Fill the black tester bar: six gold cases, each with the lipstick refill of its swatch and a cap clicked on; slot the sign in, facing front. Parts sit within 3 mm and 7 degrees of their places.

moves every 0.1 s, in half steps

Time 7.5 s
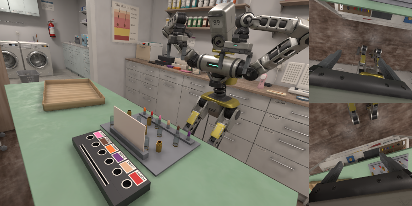C522 R535523496500600500562500421110e527481567 L596526439500600500438500578110e668477433

hold
B501500503
B505500510
B510500520
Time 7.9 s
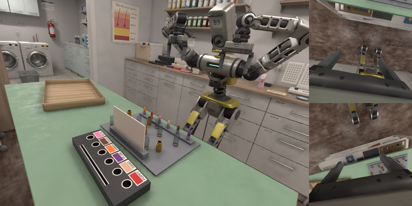C522 R535523494500600500563500423110e526481565 L597526438500600500437500577110e669477433

B515500530
B520501540
R501500498 L501500498 B525501549
B529502557
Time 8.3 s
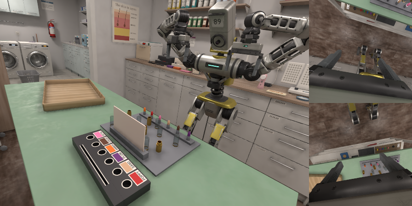C522 R534523476500600500573500431110e517481548 L603526428500600500427500569110e674477433

B532502564
R501500498 L502500501 B534502570
B536502575
B539503579
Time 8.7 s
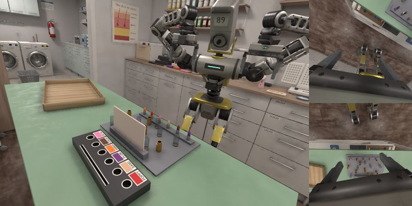C522 R538523447500600500586500448110e507481515 L615526415500600500414500552110e683477434

B540503581
B540503582
B540503581
L502500501 B539503579
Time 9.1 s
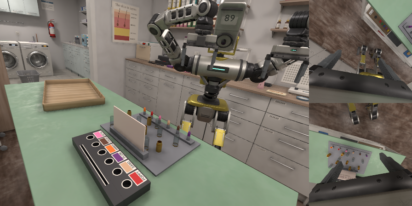C522 R549523416500600500595500470110e503481474 L632526404500600500404500530110e694477438

B538503576
B536503572
L500500500 B533502567
B529501560
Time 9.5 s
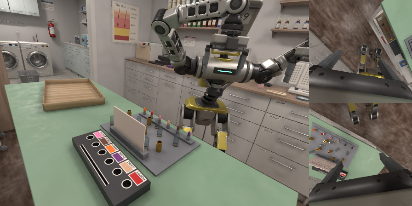C522 R566523391500600500600500491110e508481438 L649526397500600500400500509110e702477444

B525501553
B522501544
B517501535
B512500525
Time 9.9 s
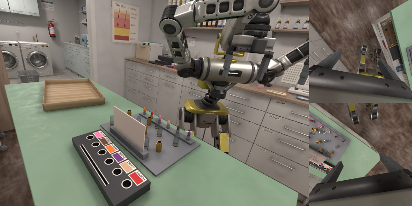C522 R577523379500600500600500503110e515481416 L660526394500600500400500497110e707477448

R497500501 L497498501 B507500515
R496500503
L498500499
hold
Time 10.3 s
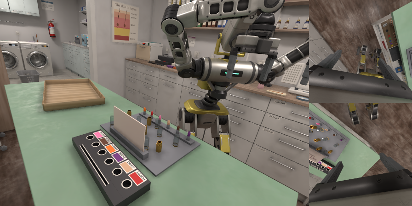C522 R578523377500600500600500505110e517481412 L661526394500600500400500495110e707477449

hold
hold
hold
R500500500501502498500
R499502502502506496500
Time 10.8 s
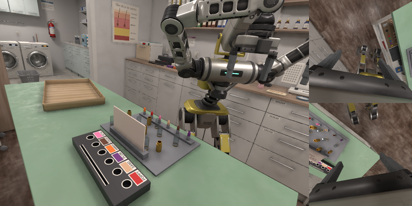C522 R578523378501600500600499504110e516481412 L661526394500600500400500495110e707477449

R496506503503510495500e487514495
R496508504504514493500e479524492
R494508504505520489500e473530491
R491508504507526486500e468534493
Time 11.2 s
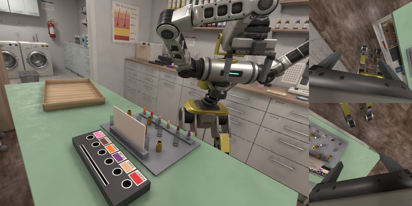C522 R577525378508600503599493491110e513485411 L661526394500600500400500495110e707477449

R488508505508532484500e462540495
R486510506509538482500e458548495
R481512506512544481500e453554499
R475512505514548480500e451558504
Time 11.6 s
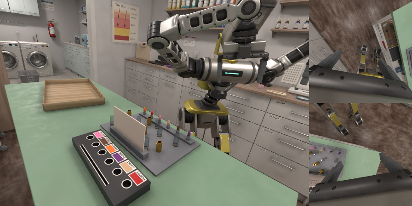C522 R574527380522597506591482462110e504495410 L661526394500600500400500495110e707477449

R468510506516554481500e448562510
R462510505519560480500e447566516
R454512506521566481500e444568528
R448514505521570481500e445568537
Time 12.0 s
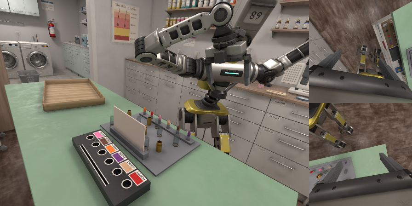C522 R567529381537593506566478428110e492509413 L661526394500600500400500495110e707477449

R443514507522574482500e447564547
R437516509526580484500e449560557
R432516511527584487500e453550566
R428516515528586489500e457546572
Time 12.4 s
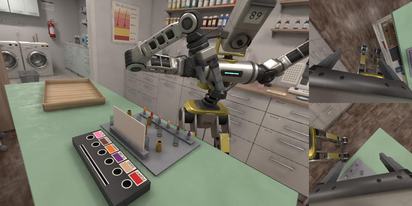C522 R551533383549587495504492400110e481522425 L661526394500600500400500495110e707477449

R426516519527586491500e462536580
R424516522526588493500e468522582
R427514526525590495500e472512587
R429510529524588496500e480498589
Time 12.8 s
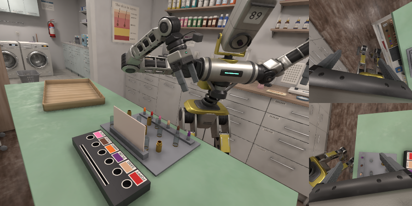C522 R537535387546587481449509414110e474527444 L661526394500600500400500495110e707477449

R433508531522586500500e489490584
R436504533519584503500e495482580
R443500534515582505500e502470577
R450498533513576506500e505460574
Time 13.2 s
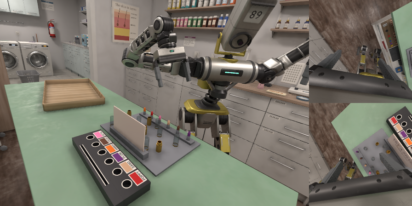C522 R523536393529590469409517462110e472523462 L661526394500600500400500495110e707476449

R457498532509572509500e510460561
R462494530505566512500e513456554
R469490527504560511500e516450548
R474490525501554512500e519452539
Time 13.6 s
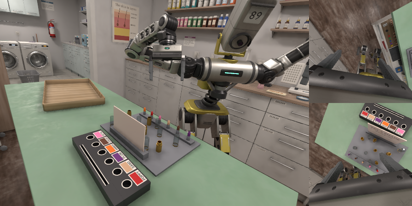C522 R514535400503593464402509516110e475513474 L661526394500600500400500495110e707477449

R480490521499548511500e519456534
R484492519497540510500e521458524
R488492514497534510500e517462520
R492492512497528510500e516466513
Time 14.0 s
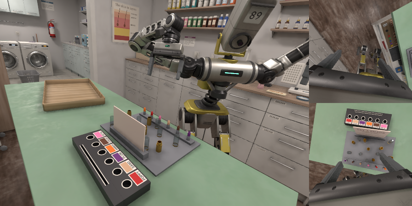C522 R511533404485592464410502544110e479504480 L661526394500600500400500495110e707477449

R494494508496522507500
R496496507497514505500
R498496504498508504500
R499498502499504502500
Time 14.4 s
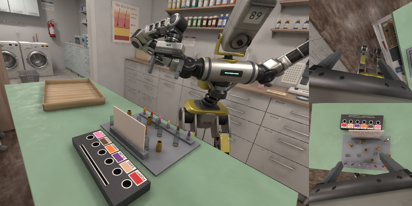C522 R511532405478591464415500552110e481500481 L661526394500600500400500495110e707477449

hold
hold
R487500512503492499500
R473500522506484496500
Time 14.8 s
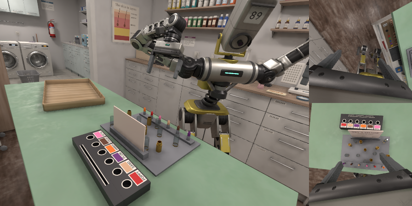C522 R510532406479591464414500551110e481501482 L661526394500600500400500495110e707477449

R458500535509476496500
R449502544512470495500
R444502550512466495500
R440502553513464497500
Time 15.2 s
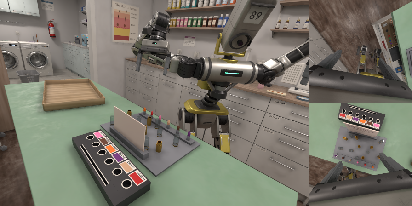C522 R498532416491594468404501528110e481512493 L661526394500600500400500495110e707477449

R440502553513464497500e528512552
R441504551514464498500e529500546
R441518551513466500500
R444540550513466500460
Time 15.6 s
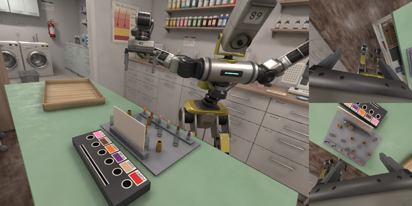C522 R485535427500597476400501503108e486516503 L661526394500600500400500495110e707477449

R452568543511472501460
R461588532508480502460
R474600521505486503466
R484604514505490503500
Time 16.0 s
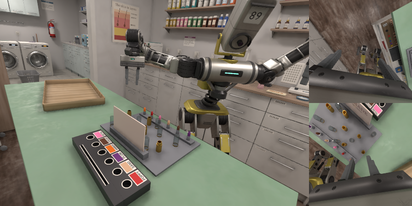C522 R477554433503598481401501488036e490523509 L661526394500600500400500495110e707477449

R490606511504494502500e517526520
R493602505502496501500e512526515
R496590503e510520512
R499574502e505516507
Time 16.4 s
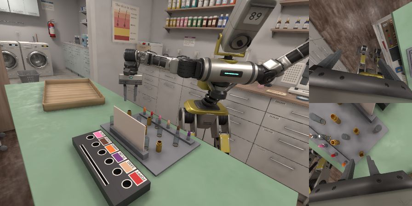C522 R476573434503598483401500486036e493528513 L661526394500600500400500495110e707477449

R499550502
R498528499
R500516500
R500508500
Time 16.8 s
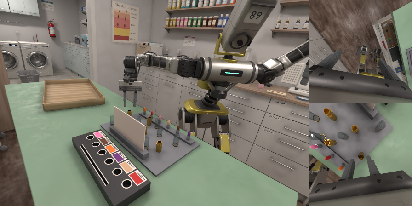C522 R476581434503598483401500486036e493529513 L661526394500600500400500495110e707477449

hold
hold
R498506495
R498512490
R497526492
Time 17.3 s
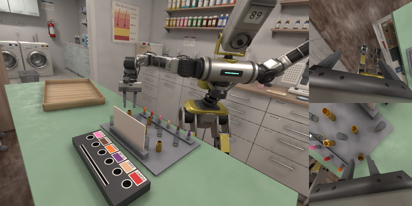C522 R476582433503598483401500486036e493529512 L661526394500600500400500495110e707477449

R499536497
R500536500
R500530500
R500518500
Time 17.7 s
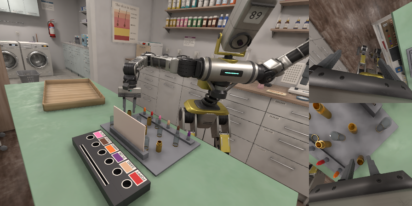C522 R476590433503599483401500486036e492530512 L661526394500600500400500495110e707477449

R500508500e500506500
Re500506500
hold
R500500500
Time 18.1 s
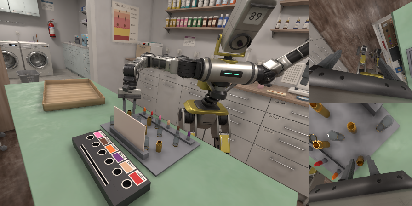C522 R476591433503598483401500486036e492531512 L661526394500600500400500495110e707477449

hold
R500500500500500500464
R500500500
hold
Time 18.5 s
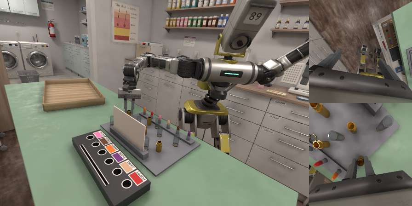C522 R476591433503598483401500486021e492531512 L661526394500600500400500495110e707477449

hold
R500486500
R500462500
R499432497e496492496
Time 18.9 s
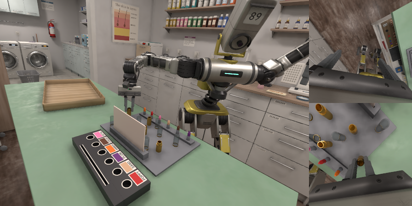C522 R476586433503598483401500486021e492530512 L661526394500600500400500495110e707477449

R496408491500498500500e490490488 Le501496498
R488398479e477484475 Le501498498
R483398467500496500500e465478458
R471410450500496500500e453482438
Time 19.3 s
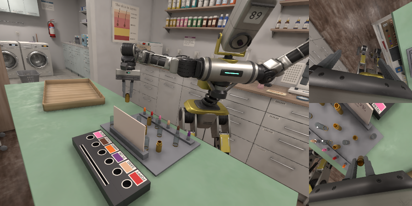C522 R473567429502598483401500484021e488527507 L661526394500600500400500495110e707477449

R461428431500494500500
R454452414500492500500
R449476405500492500500
R446494403500492500500
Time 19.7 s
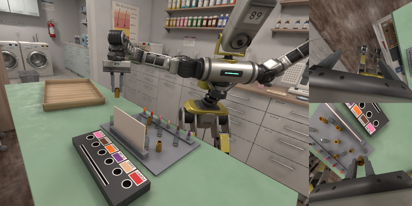C522 R463555409505599483402501478021e477523488 L661526394500600500400500495110e707477449

R442500401499490502500
R442506401499490502500
R444516402499492502500
R449536410499492502500
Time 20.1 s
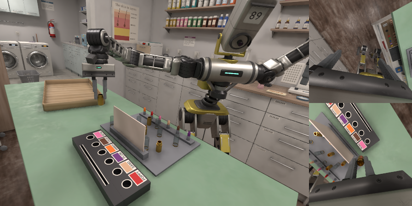C522 R452558389506598484404501472021e472525465 L661526394500600500400500495110e707477449

R456560422499492502500
R466574443
R479578470
R490564488
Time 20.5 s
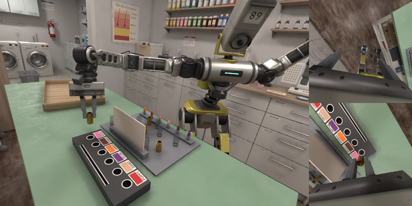C522 R446571378506598484405501469021e472528452 L661526394500600500400500495110e707477449

R495542497
R498524499
R500514500
R500506500
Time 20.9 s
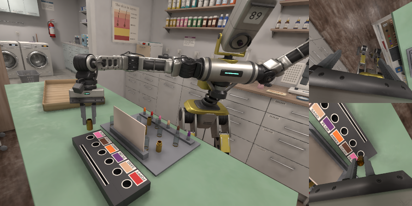C522 R446577378506598483405500469021e472529453 L661526394500600500400500495110e707477449

hold
hold
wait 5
R501504494
R505510487
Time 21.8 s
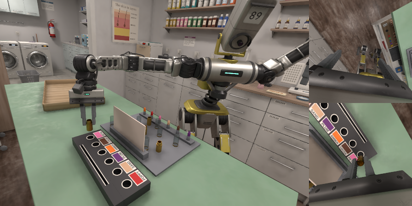C522 R446578378506598483405500469021e472529452 L661526394500600500400500495110e707477449

R505526489
R502540496
R500540500500498500500
R500532500
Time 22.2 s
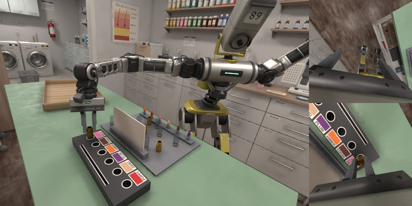C522 R446585376506598484405500468021e472530451 L661526394500600500400500495110e707477449

R500524500
R499520502
R500514500
R500510500
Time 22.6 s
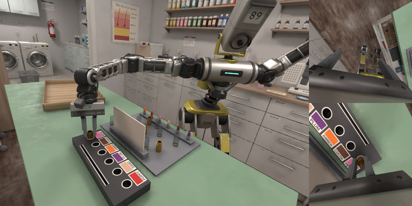C522 R447589376506598483405500468021e472530451 L661526394500600500400500495110e707477449

hold
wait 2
R499506502502500501515
hold
R500504500500500500500
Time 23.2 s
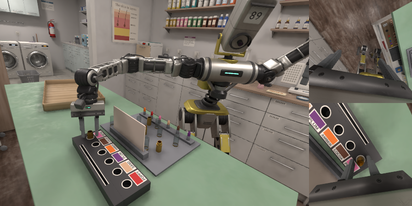C522 R446590376505599484405500468036e472530451 L661526394500600500400500495110e707477449

hold
R500486500
R500466500
R502440501
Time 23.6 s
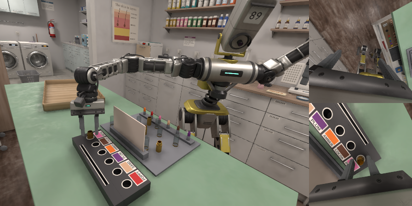C522 R446588376505599484405500468036e472530451 L661526394500600500400500495110e707477449

R503418504500498500500
R507404508498494499500
R515400514496492498500
R525406526495486497500
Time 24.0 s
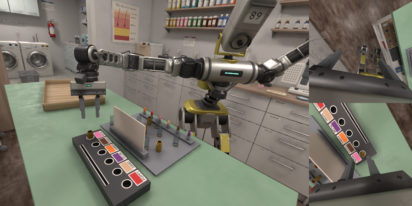C522 R448567378507598482406500465036e472528453 L661526394500600500400500495110e707477449

R535418538493478496500
R544440547491472496500e495492554
R552466553489468495500
R554486556490466493500
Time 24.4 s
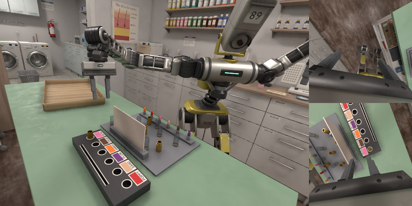C522 R456554386512597478413499451036e472526464 L661526394500600500400500495110e707477449

R555496559491466491500
R556502557491466491500
R556506557491466491500
R554522556492466489500
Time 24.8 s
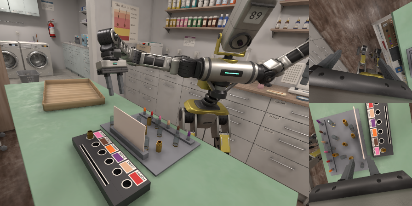C522 R469554400524594476430499428036e474525479 L661526394500600500400500495110e707477449

R551546555492468489500
R542568546494472490500e520516555
R530584533497480492500
R520588519498488495500
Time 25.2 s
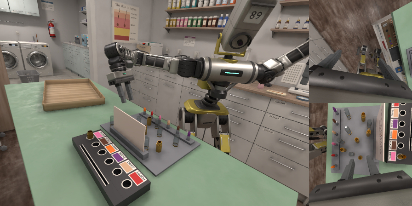C522 R477567410534591477446500416036e478527491 L661526394500600500400500495110e707477449

R509580509
R503560504500498500500
R499538502
R500520500
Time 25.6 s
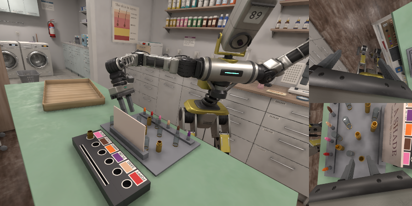C522 R479580411536591478448500415036e479527493 L661526394500600500400500495110e707477449

R500512500
hold
hold
hold
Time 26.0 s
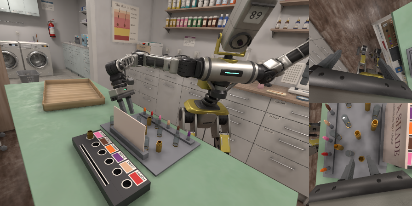C522 R479582411536591478448500415036e479527492 L661526394500600500400500495110e707477449

R502506496
R505512494
R504526496
R501536498e498510499
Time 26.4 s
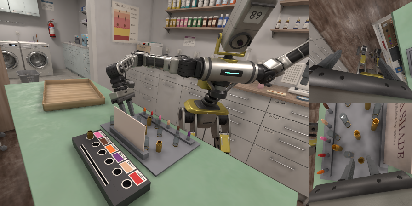C522 R480586410536591478448500415036e479527492 L661526394500600500400500495110e707477449

R500536500
R500530500
R500518500
R500508500
